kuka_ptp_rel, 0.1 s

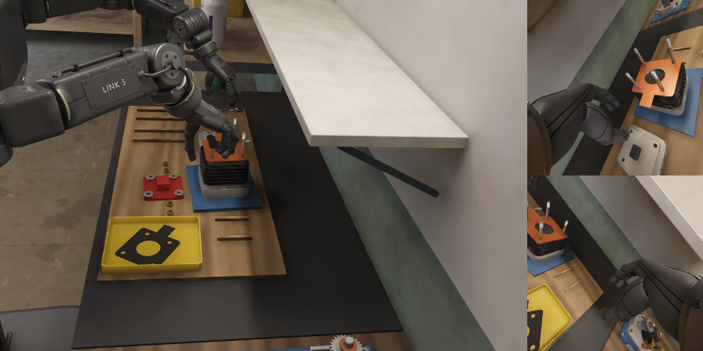R joints 129 73 -121 121 80 -60 39, 490 -282 284, 0 0 -100, 98 20 0, 47, tips 13 10 104, 20 68 106, 6 69 105, -8 34 55, -18 33 50. L joints 93 46 -97 99 78 -50 23, 575 126 199, 0 0 -100, -81 59 0, 43, tips 13 -15 104, 20 -71 106, 5 -72 105, -8 -34 55, -18 -32 50. Torso joints 783. Base. Camera 370 -1063 751, 24 81 -54, 97 -22 10

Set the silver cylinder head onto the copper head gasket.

R: PTP_REL {A1 0.16, A2 -0.06, A3 0.10, A4 -0.08, A5 0.24, A6 -0.17, A7 -0.09}
R: GRIP(47.0)
L: PTP_REL {A1 -0.70, A2 0.15, A3 -1.67, A4 0.05, A5 -5.14, A6 -0.38, A7 7.99}
L: GRIP(41.6)
SET_torso({t1 -1.6})
